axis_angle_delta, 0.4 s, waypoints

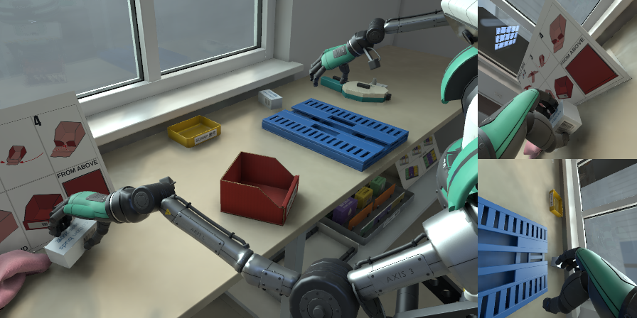R 449 -571 951, 16 -47 -87, 92 39 -4, 71, tips 15 4 124, 21 90 125, 4 90 125, -12 90 122, -27 92 108. L 782 252 861, 45 23 -86, -89 8 -44, 45, tips 15 -16 124, 20 -75 125, 4 -76 125, -12 -71 122, -28 -72 110. Base. Camera 248 711 1410, 32 -80 -51, -93 -37 0

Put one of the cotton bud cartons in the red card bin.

right position: 0.0 0.0 0.0; thumb: 0.0 0.0 0.0; index: 0.0 0.0 0.0; middle: 0.0 0.0 0.0; ring: 0.0 0.0 0.0; little: 0.0 0.0 0.0
left position: -1.8 -2.5 3.8; rotation: 0.34 0.81 0.48 0.1; gripper: 3.0; thumb: 0.0 -0.4 -0.1; index: 0.0 0.2 0.0; middle: 0.0 0.2 0.0; ring: 0.0 0.0 0.0; little: 0.0 0.0 0.0
base: 0.0 0.0 0.0
